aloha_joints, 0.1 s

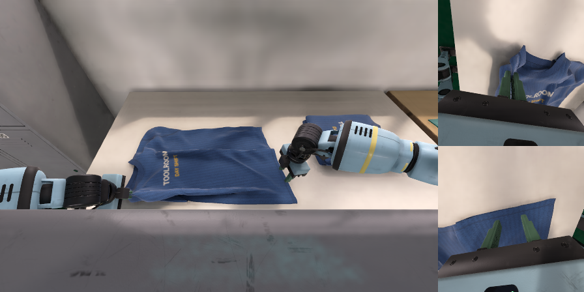R joints 75 49 -94 102 -110 72 136, 413 -256 848, 0 0 -100, -98 -18 0, 43. L joints 86 70 -122 128 -146 55 -9, 328 325 848, 34 0 -94, 94 1 34, 4. Torso joints 513. Base. Head 0 52. Camera 93 0 1431, 62 0 -79, 0 -100 0
[1.509, 1.222, -2.133, 2.233, -2.552, 0.953, -0.151, 0.04, 1.316, 0.852, -1.645, 1.776, -1.925, 1.262, 2.381, 0.39, 0.513, 0.000, 0.000, 0.000, 0.000, 0.908]

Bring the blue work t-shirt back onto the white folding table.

[1.508, 1.223, -2.133, 2.234, -2.554, 0.953, -0.150, 0.04, 1.297, 0.817, -1.647, 1.707, -1.929, 1.237, 2.344, 0.39, 0.513, 0.000, 0.000, 0.000, -0.001, 0.908]
